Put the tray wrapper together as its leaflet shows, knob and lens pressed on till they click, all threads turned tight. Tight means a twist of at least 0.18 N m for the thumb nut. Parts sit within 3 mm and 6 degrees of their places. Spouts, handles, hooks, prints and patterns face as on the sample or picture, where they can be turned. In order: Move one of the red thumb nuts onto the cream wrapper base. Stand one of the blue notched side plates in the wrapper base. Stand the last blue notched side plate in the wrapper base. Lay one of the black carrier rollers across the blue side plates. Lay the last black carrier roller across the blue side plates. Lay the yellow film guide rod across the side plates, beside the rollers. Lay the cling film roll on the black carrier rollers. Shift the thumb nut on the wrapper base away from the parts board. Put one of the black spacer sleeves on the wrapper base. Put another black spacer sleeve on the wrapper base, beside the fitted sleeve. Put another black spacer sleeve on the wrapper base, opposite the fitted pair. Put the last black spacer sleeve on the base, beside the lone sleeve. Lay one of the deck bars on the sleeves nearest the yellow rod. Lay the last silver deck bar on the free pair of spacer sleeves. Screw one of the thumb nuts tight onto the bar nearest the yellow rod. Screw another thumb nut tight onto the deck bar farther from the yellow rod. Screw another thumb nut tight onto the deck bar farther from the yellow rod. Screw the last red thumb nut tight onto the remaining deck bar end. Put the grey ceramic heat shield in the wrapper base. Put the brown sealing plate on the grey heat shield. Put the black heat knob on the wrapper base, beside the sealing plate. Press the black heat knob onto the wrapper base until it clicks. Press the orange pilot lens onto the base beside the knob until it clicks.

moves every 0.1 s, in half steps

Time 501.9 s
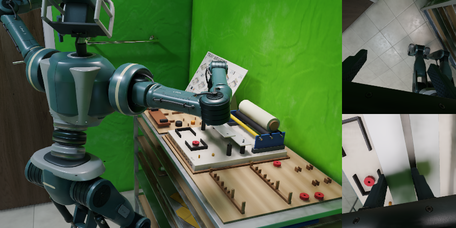C522 R545637557500600499595500532043e533592484 L375583681500600500585500448110e328541623

R511512477
R505508491
hold
R500500500
hold
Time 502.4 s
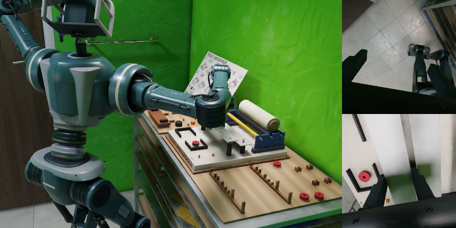C522 R547639554500600500595500532043e530592482 L375583681500600500585500448110e328541623

hold
R500504500
R500508500
R500508500
R498508501
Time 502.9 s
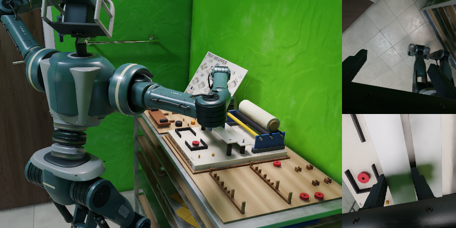C522 R547640554500600500595500532043e530592481 L375583681500600500585500448110e328541623

R498508501
R500508500
R500510500
R500510500
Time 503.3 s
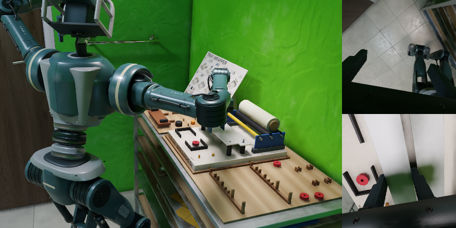C522 R547642554500600500595500532043e530592481 L375583681500600500585500448110e328541623

R500508500
R500508500
R500508500
R500508500
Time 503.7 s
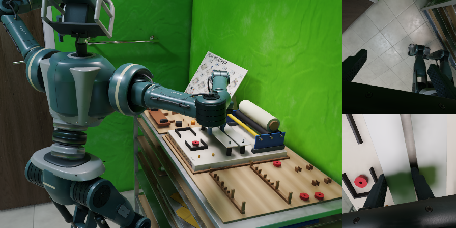C522 R547644554500600500595500532043e530592481 L375583681500600500585500448110e328541623

hold
hold
hold
R500502500500500500510
R500502500500500500503
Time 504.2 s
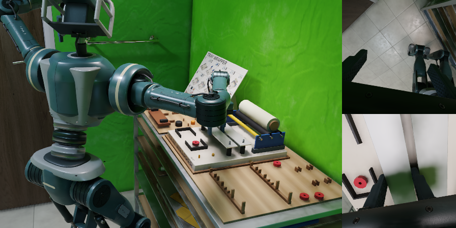C522 R547645554500600499595500532046e530592481 L375583681500600500585500448110e328541623

hold
hold
hold
hold
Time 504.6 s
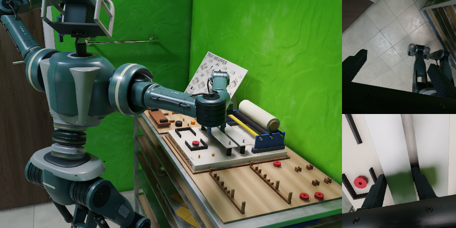C522 R547645554500600499595500532046e530592481 L375583681500600500585500448110e328541623

hold
hold
hold
R500486500
R500468500
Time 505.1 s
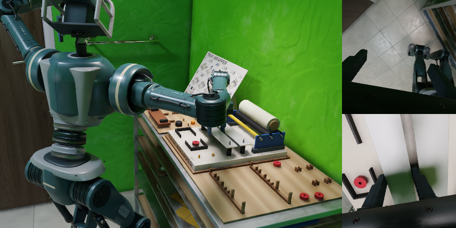C522 R547645554500600499595500532046e530592481 L375583681500600500585500448110e328541623

R501442502
R500422500
R500416500
R500428500
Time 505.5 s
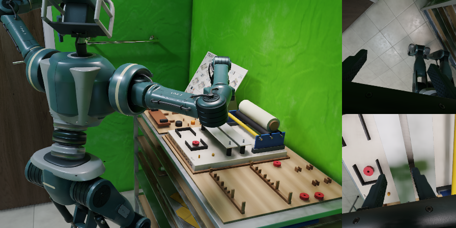C522 R547629554500600500595500532046e532592483 L375583681500600500585500448110e328541623

R500448500
R500470500
R500486500
hold
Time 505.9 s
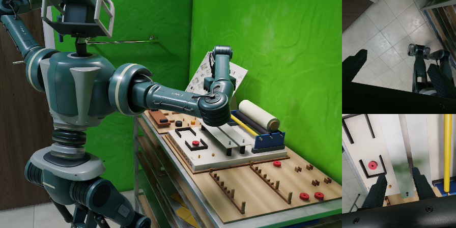C522 R547621554500600500595500532046e534592485 L375583681500600500585500448110e328541623

hold
hold
B499498498
B495493493
B490485485
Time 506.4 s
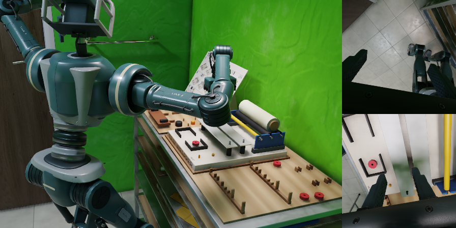C522 R547621552500600499595500531046e534592483 L377584680500600500585500447110e329541623

B485477478
B481472473
B479470470
B478469469
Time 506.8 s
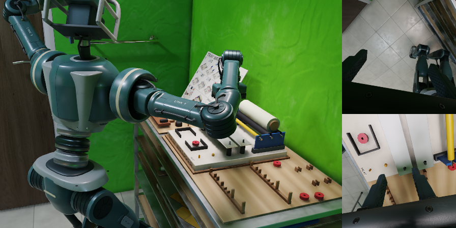C522 R552621529500600499597500523046e533592462 L392583670500600500581500441110e341541617

B480471470
B483475474
B487480480
B492488488
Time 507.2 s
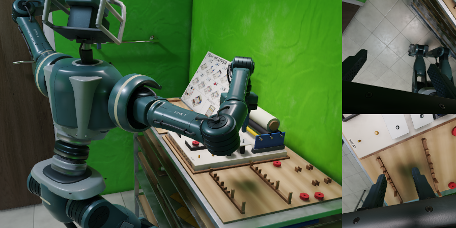C522 R556621506500600500599500516046e531592440 L407583659500600500576500435110e351541610

B497496496
hold
hold
hold
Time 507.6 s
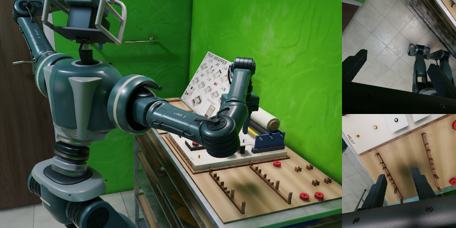C522 R556621504500600500599500515046e531592439 L408583658500600500575500434110e352541609

hold
hold
R501500502
R511506504500496500500
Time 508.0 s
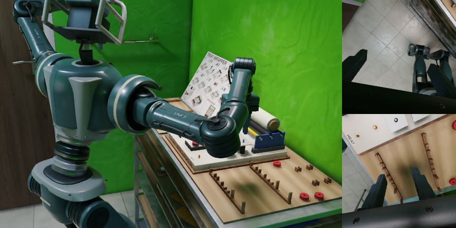C522 R556621504500600499599500515046e531592439 L408583658500600500575500434110e352541609

R524516509500490500500
R543530517500480500500
R560540525500472500493
R572546531500466500500
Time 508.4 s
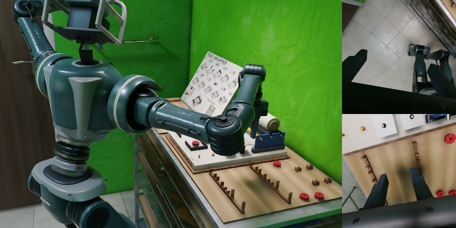C522 R565627508500600499596500529041e535593442 L408583658500600500575500434110e352541609

R577550533500464500500
R580552534502464499500
R580552534502464499500
R580552534499464498500
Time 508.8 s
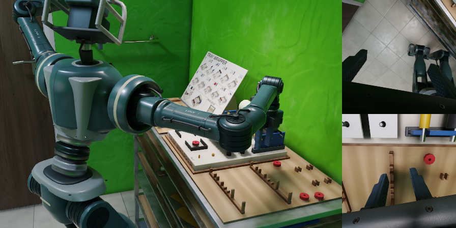C522 R582638515499600500585501553039e543595452 L408583658500600500575500434110e352541609

R577550533499466498500
R568544528502468499500
R557536522502474499500
R541526516501482497500
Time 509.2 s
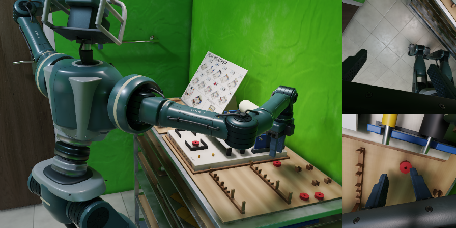C522 R598648521499600500569501573039e549599463 L408583658500600500575500434110e352541609

R525514511501490497500
R511506506499494498500
R503500501500498500500
R500498500
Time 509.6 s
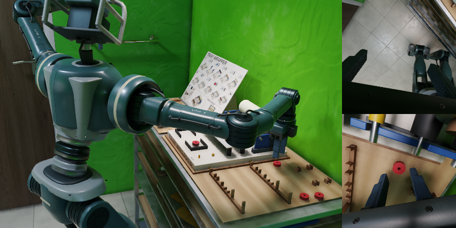C522 R600650522500600500566500575039e550600466 L408583658500600500575500434110e352541609

hold
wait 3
R499500503
hold
hold
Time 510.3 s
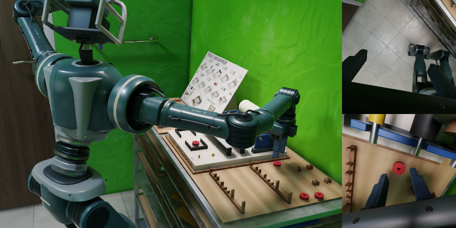C522 R600650522500600500566500575039e550600466 L408583658500600500575500434110e352541609

hold
R502510499
R501524497
R499538498
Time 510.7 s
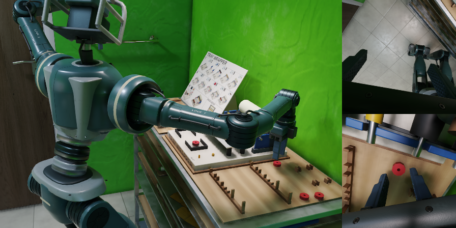C522 R600652522500600500566500575039e550601466 L408583658500600500575500434110e352541609

R500546500
R500538500
R500524500
R500510500
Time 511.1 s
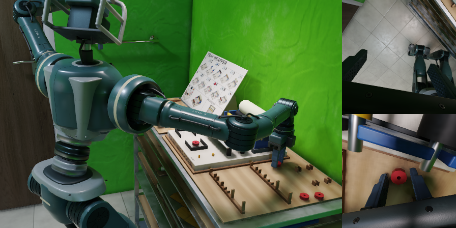C522 R600660522500600500566500575039e550602466 L408583658500600500575500434110e352541609

R500504500
hold
R500500500500500500476
hold
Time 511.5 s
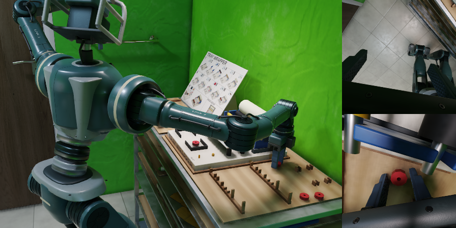C522 R600660522500600500566500575038e550603466 L408583658500600500575500434110e352541609

hold
hold
hold
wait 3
R500486500
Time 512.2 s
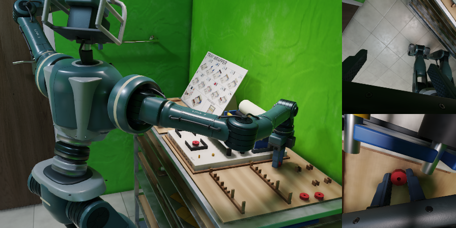C522 R600660522500600500566500575027e550603466 L408583658500600500575500434110e352541609

R498468501
R494442501500498500500
R488422503500496500500e500476496
R475410507500492500500
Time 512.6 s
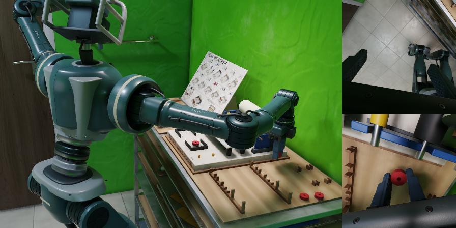C522 R599649522500600500565500576027e550600466 L408583658500600500575500434110e352541609

R459408512500484500500
R441422516498478501500
R424440522498472501500
R413462525498466501500
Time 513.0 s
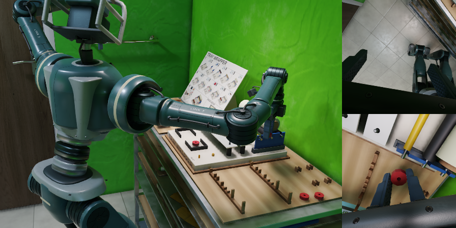C522 R589633525500600500555500584027e549596464 L408583658500600500575500434110e352541609

R411484526501466502500
R425512524501472502500
R447536518501480502500
R471538509
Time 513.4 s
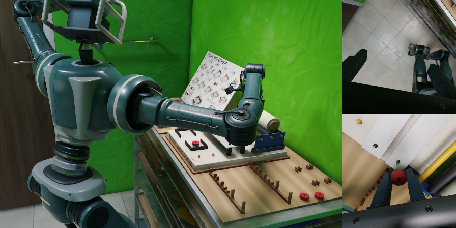C522 R572631531501600500535500594027e548596462 L408583658500600500575500434110e352541609

R490528502501496502500
R498516501
hold
hold
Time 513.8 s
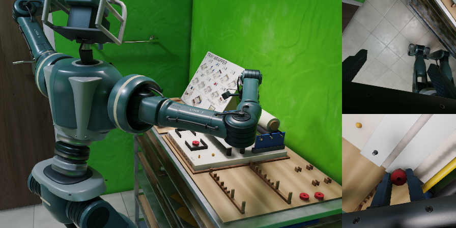C522 R569637531500600500532500595027e548597461 L408583658500600500575500434110e352541609

hold
R500502500
R500506500
R500508500
R500510500500502500500
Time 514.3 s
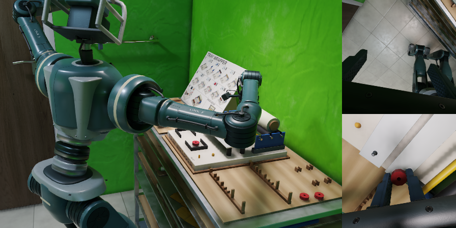C522 R569638531500600500532500595027e548597461 L408583658500600500575500434110e352541609

R500510500
R500510500
R500510500
R500510500
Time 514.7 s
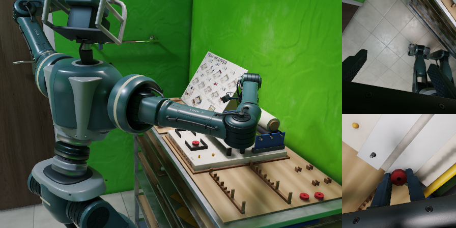C522 R569640531500600500532500595027e548597461 L408583658500600500575500434110e352541609

R500508500
R500504500
hold
hold
R500500500500542500500
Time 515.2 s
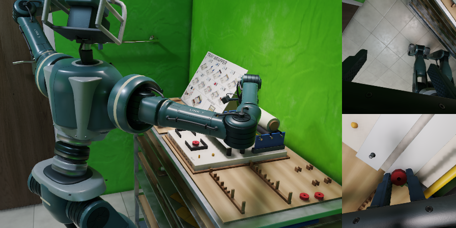C522 R569641531500600500536500593027e548598461 L408583658500600500575500434110e352541609

R500500500500588500500
R500500500500604500500
R500500500500606500500
R500500500500606500500
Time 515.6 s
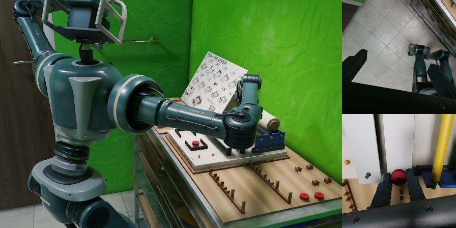C522 R569641531500600500591500542027e548598461 L408583658500600500575500434110e352541609

R500500500500606500500
R500500500500606500500e502494499
R500500500500606500500
R500500500500606500500
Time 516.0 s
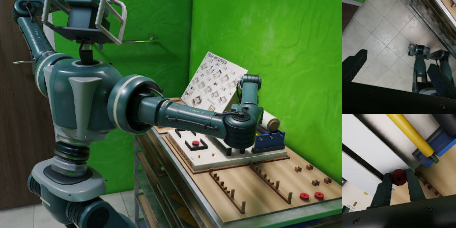C522 R569641531500600500594500465027e547597460 L408583658500600500575500434110e352541609

R500500500500604500500
R500500500500604500500
R500500500500606500500
R500500500500606500500
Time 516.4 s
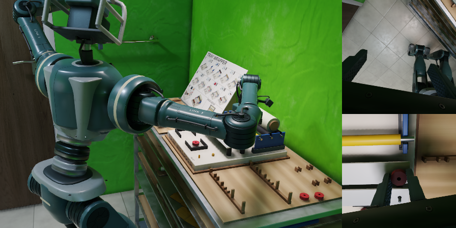C522 R569641531500600500541500409027e547598460 L408583658500600500575500434110e352541609

R500500500500606500500
R500500500500606500500
R500500500500606500500
R500500500500606500500e503492501
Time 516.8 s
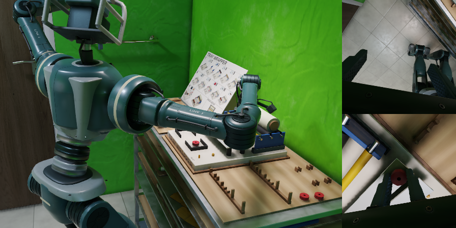C522 R569641531500600500464500407027e547598460 L408583658500600500575500434110e352541609

R500500500500606500500
R500500500500606500500
R500500500500604500500
R500500500500606500500
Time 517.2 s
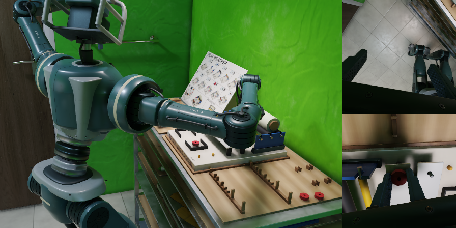C522 R569641531500600500408500460027e548597460 L408583658500600500575500434110e352541609

R500500500500598500510
R500500500500562500509
R500500500500522500500
hold
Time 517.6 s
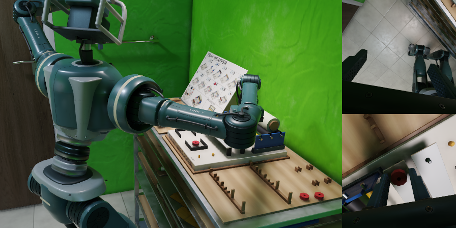C522 R569641531500600500400500497036e548598461 L408583658500600500575500434110e352541609

hold
hold
R500500500500454500500
R500500500500410500500
R500500500500394500500
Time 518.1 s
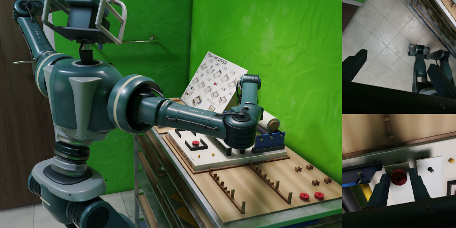C522 R569641531500600500410500456036e548598461 L408583658500600500575500434110e352541609

R500500500500392500500
R500500500500392500500
R500500500500392500500
R500500500500394500500
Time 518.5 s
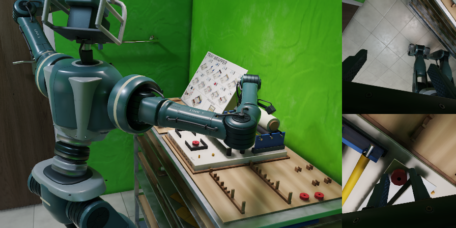C522 R569641531500600500471500404036e548598461 L408583658500600500575500434110e352541609

R500500500500392500500e501494497
R500500500500392500500
R502498499500392500500
R500500500500392500500
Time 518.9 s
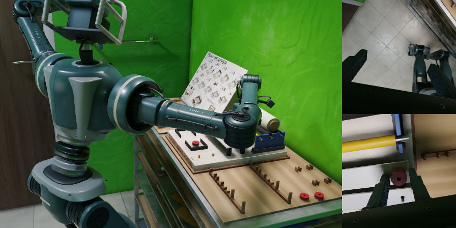C522 R569641531500600500540500408036e548597461 L408583658500600500575500434110e352541609

R500500500500394500500
R500500500500392500500
R500500500500392500500
R500500500500392500500
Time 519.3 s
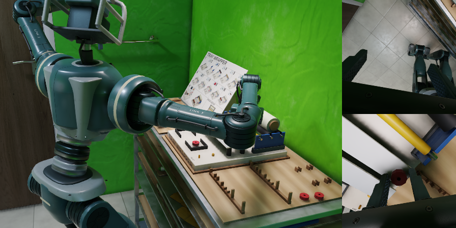C522 R569641531500600500594500465036e548598461 L408583658500600500575500434110e352541609

R500500500500392500500
R500500500500392500500
R500500500500394500500e502492499
R500500500500392500500
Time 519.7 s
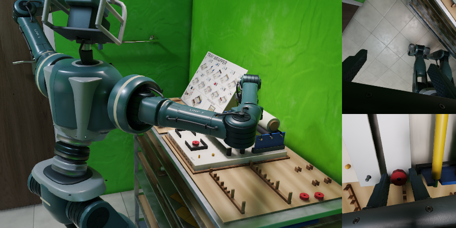C522 R569641531500600500585500552036e548597461 L408583658500600500575500434110e352541609

R500500500500392500500
R500502500500392500500
R500500500500392500500
R500500500500392500500
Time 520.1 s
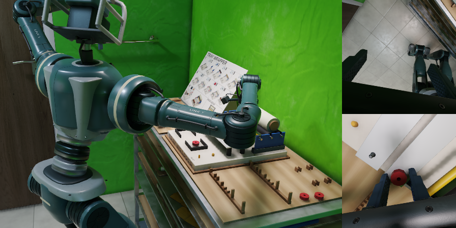C522 R569641531500600500521500598036e547597460 L408583658500600500575500434110e352541609

R500500500498394501500
R500500500498394501500
R500500500500392500500
R500500500500392500500
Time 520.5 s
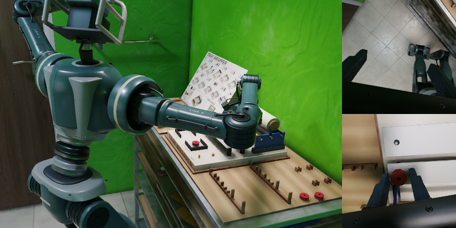C522 R569641531500600500453500588036e548598461 L408583658500600500575500434110e352541609

R500500500500398500500
R500500500500436500500
hold
hold
